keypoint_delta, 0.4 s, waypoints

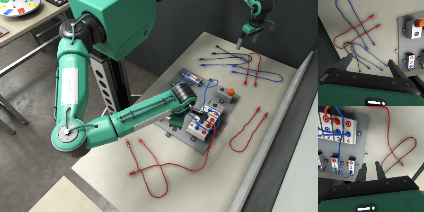R 65 768 435, -7 100 3, -26 1 -97, 27. L 473 746 929, -1 100 0, -86 -1 -51, 110. Base. Camera 956, 0 82 57, 100 1 0

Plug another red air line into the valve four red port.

R495531480460490520447490525 L500500500500500500500500500 B500500500
